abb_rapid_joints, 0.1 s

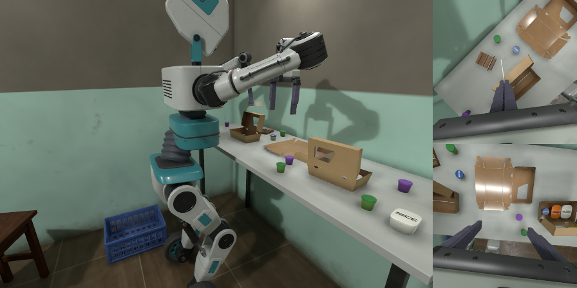R joints 120 45 -96 109 -65 97 -116, 399 -188 234, 0 0 -100, 0 -100 0, 128. L joints 95 44 -70 101 93 -103 25, 485 193 222, 16 -9 -98, -53 -85 -1, 1. Torso joints 308. Base. Camera -257 -946 390, 38 87 -31, 91 -41 -1
T_ROB_R: MoveAbsJ [119.8,45.2,-96.4,108.9,-65.3,97.3,-115.9], vmax, fine, tool0;
T_ROB_R: g_MoveTo 128.0;
T_ROB_L: MoveAbsJ [95.1,43.9,-70.2,100.5,93.3,-103.0,25.0], vmax, fine, tool0;
T_ROB_L: g_MoveTo 1.1;
Set_torso [308.1];
Set_base [0.0,0.0,0.0];

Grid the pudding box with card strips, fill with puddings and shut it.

T_ROB_R: MoveAbsJ [119.8,45.2,-96.4,109.0,-65.3,97.2,-115.8], vmax, fine, tool0;
T_ROB_L: MoveAbsJ [99.6,44.6,-73.2,110.1,98.2,-102.5,43.4], vmax, fine, tool0;
T_ROB_L: g_MoveTo 0.1;
